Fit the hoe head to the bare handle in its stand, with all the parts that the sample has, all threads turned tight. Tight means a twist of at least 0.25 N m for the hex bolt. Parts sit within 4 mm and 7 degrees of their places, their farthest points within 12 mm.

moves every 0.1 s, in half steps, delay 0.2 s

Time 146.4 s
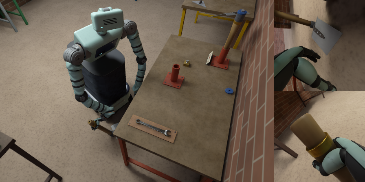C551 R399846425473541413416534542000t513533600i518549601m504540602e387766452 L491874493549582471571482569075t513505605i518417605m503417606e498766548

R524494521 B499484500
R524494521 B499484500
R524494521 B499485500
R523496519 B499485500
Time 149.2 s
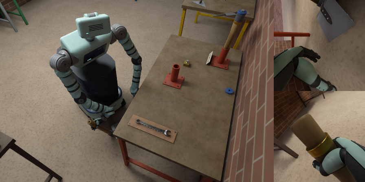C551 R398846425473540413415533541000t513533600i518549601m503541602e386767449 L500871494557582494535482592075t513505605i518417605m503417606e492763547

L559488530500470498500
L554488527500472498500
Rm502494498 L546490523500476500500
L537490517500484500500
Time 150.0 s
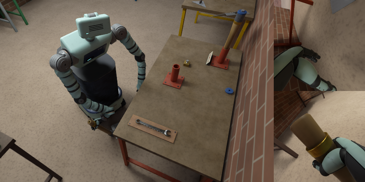C551 R398846425473540413416534542000t513533600i518549601m505541602e385768449 L521868505556582514502482598075t513505605i518417605m503417606e496760551

hold
hold
hold
Rm500494498 L496496499498498502500
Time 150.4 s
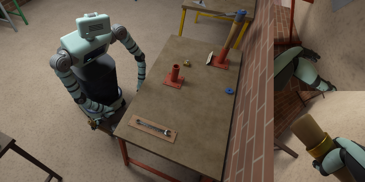C551 R398846425473540413416534542000t513533600i518549601m504540601e385768449 L521868504556582514502482598075t513505605i518417605m503417606e496760551

L489498494495496507500
L478498488491494513500
Rm500492496 L467498481486490518500
L454498473483488525500
L445498469479484533500
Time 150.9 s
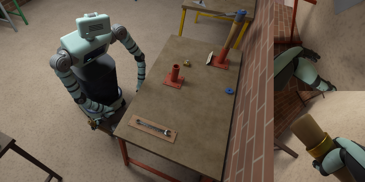C551 R398846425473540413416534542000t513533600i518549601m505541602e385768449 L517869502549586512499487599075t513505605i518417605m503417606e495761552

Rm502495498 L437496465478480539500
L432494464477478544500
L426490463478474551500
Rm500492496 L423486465481470555500
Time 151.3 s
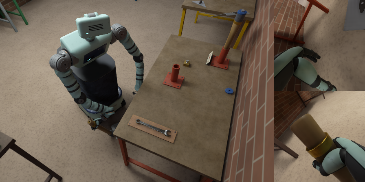C551 R398846425473540413415533542000t513533600i518549601m504540602e386768449 L503870494523597502487501599075t513505605i518417605m503417606e491763552

L421482464485468558500
L425478469488466561500e473510505
Rm501494497 L430476474494462562500e472510507
L434476481500460563500e470510508
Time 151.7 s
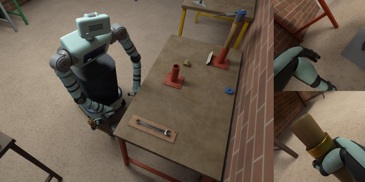C551 R398846425473540413415533542000t513533600i518549601m503540601e386768449 L485868486482598489463503593075t513505605i518417605m503417606e485765554

L442476485504458562500e467510510
Ri499490497m500493497 L453480493513454560500e465510512
L464484499518452556500e467508510
L473488505523450551500e470506508
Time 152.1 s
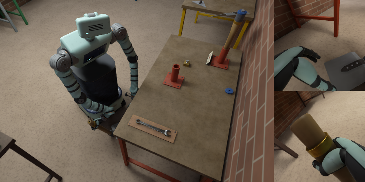C551 R398846425473540413416534542000t513533600i518549601m505540601e385767449 L470863482444580479440478577075t513505605i518417605m503417606e478768556

Rm501494497 L482494511527450548500
L492500519530448543500
L500504522532446535500
L507506528533446529500e474504507
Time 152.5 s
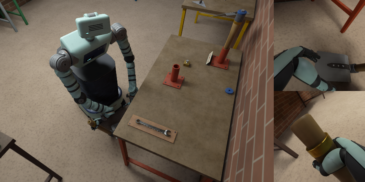C551 R398846425473540413415533541000t513533600i518549601m503540601e386767449 L465862483427559466432441544075t513505605i518417605m503417606e470769559

L512510533532446525500e478502508
L513512535531448520500e476502506
L515510536530452514500e479502504
L515510536527458509500e481500502
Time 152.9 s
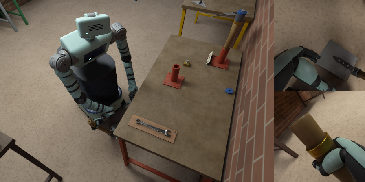C551 R398846425473540413415533542000t513533600i518549601m503540601e386767449 L466863488431554452437422504075t513505605i518417605m503417606e466769560

L514508531523462507500e484500501
L513506529519468506500e487502502
L510504522516476503500e490502500
L507502518512484500500e494500499
